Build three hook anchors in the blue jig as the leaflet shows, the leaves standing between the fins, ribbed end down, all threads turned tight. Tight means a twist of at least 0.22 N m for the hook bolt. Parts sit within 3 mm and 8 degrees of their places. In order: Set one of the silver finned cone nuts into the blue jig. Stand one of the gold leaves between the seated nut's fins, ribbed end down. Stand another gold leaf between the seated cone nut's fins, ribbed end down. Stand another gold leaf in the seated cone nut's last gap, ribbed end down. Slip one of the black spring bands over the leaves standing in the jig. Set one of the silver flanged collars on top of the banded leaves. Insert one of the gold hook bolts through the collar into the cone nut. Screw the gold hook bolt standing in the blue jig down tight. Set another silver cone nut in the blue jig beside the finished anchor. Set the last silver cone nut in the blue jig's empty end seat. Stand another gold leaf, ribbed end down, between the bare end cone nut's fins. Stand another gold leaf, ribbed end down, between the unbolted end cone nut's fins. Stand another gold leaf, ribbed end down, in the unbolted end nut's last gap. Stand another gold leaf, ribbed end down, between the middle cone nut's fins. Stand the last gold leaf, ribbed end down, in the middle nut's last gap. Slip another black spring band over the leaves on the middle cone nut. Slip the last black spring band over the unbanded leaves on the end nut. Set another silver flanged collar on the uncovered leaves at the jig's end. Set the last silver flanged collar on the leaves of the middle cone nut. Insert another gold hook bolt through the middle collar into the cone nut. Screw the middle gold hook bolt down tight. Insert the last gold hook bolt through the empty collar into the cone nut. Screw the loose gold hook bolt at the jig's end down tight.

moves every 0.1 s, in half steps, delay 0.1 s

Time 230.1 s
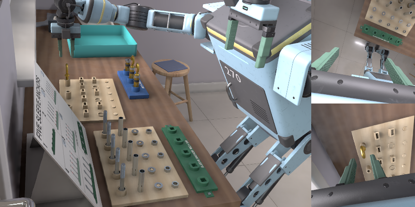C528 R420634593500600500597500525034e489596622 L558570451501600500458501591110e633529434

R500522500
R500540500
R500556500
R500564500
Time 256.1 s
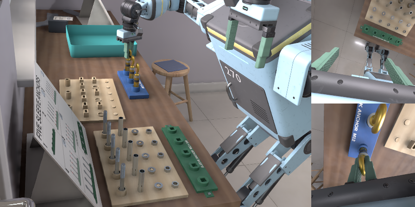C528 R480645631499600499422499437010e541587680 L558570451501600500458501591110e633529434

R500502500498616501500
R500502500500604500540
R500500500500530500540
R500500500500442500540
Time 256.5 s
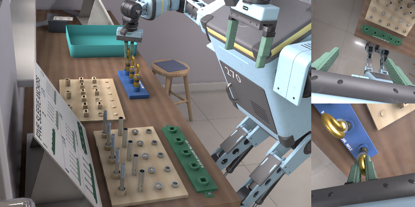C528 R481645631500600500400500507018e541586680 L558570451501600500458501591110e633529434

R500498500500396500529e503506503
R500500500500384500500
R499500498500384500500
R500500500500384500500
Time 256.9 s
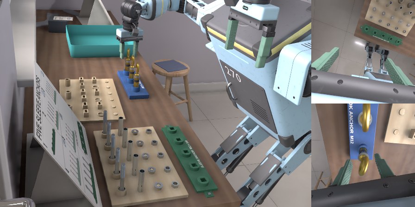C528 R481645631499600499422499438054e541587680 L558570451501600500458501591110e633529434

R500498500500384500500
R500500500500384500500
R500500500500384500500e497504499
R500500500500384500500
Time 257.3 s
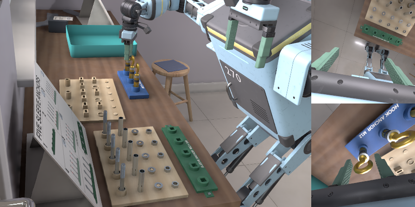C528 R481645631500600499495499400054e541586680 L558570451501600500458501591110e633529434

R500500500500386500500
R500500500500386500500
R500500500500384500500
R500500500500384500500e501508502
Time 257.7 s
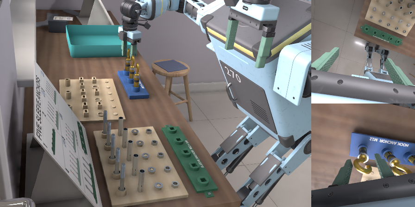C528 R481645631500600499572499431054e541587680 L558570451501600500458501591110e633529434

R500500500500412500460
R500500500500496500460
R501502502500574500460
R500502500500606500461
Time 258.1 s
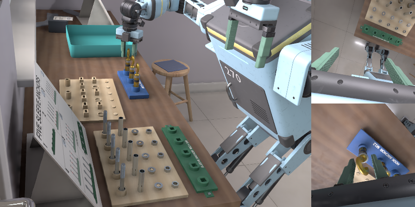C528 R481645631500600499590499457032e541588680 L558570451501600500458501591110e633529434

R500500500500610500500
R500500500500612500500
R500500500500612500500
R502500499500612500500
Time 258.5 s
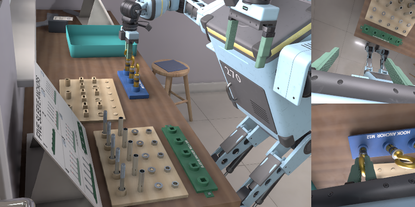C528 R480645631500600499530499405010e541587680 L558570451501600500458501591110e633529434

R500500500500612500500e501508502
R500500500500612500500
R499500498500606500500
R500500500500590500500
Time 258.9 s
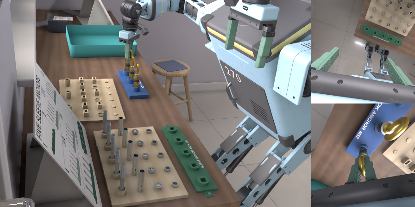C528 R481645631500600499450499413010e541587680 L558570451501600500458501591110e633529434

R500500500500574500500
R500500500500566500500
R500500500500566500500
R500500500500566500500
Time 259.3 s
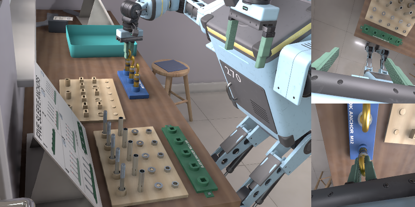C528 R481645631500600499412499452010e541587680 L558570451501600500458501591110e633529434

R500500500500566500500
R500500500500566500500
R500500500500566500500
R500500500500566500500
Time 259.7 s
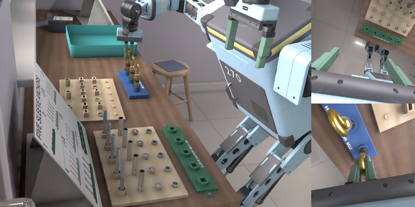C528 R480645631500600500400500499010e541586680 L558570451501600500458501591110e633529434

R500500500500560500500e503508503
R500500500500486500500
hold
hold
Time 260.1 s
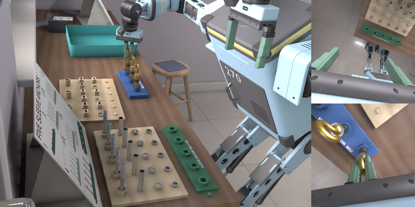C528 R480645631500600500401500511010e541587680 L558570451501600500458501591110e633529434

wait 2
R500500500500502500500
R500500500500504500500
hold
R500500500500502500511
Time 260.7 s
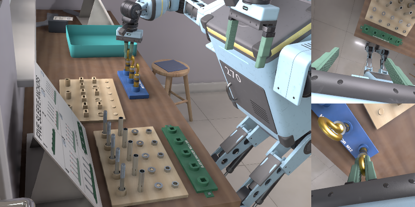C528 R481645631500600500401500511010e541587680 L558570451501600500458501591110e633529434

hold
hold
hold
R500498500500500500529
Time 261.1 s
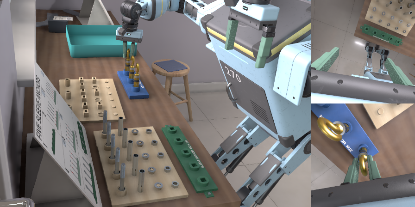C528 R481645631500600500401500512021e541587680 L558570451501600500458501591110e633529434

R500486500
R500470500
R500444500
R499422504
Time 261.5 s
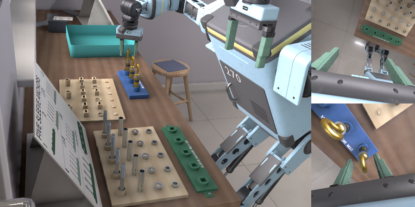C528 R481642631500600500401500512050e541587680 L558570451501600500458501591110e633529434

R502418520
R506428538
R510452558
R511476568
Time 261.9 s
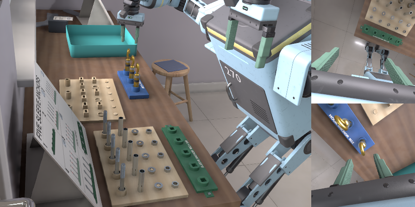C528 R481626635499600500401500512050e542586680 L558570451501600500458501591110e633529434

R510492558
R506498538
R504500518
hold
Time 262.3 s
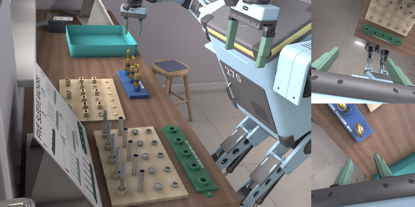C528 R483622647500600499401500512050e550583682 L558570451501600500458501591110e633529434

hold
hold
hold
hold
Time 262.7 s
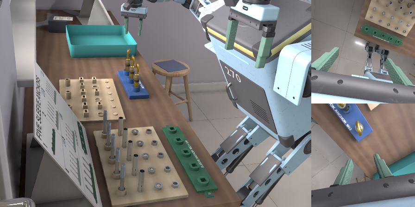C528 R483622648500600499401500512050e551583683 L558570451501600500458501591110e633529434

hold
hold
hold
hold
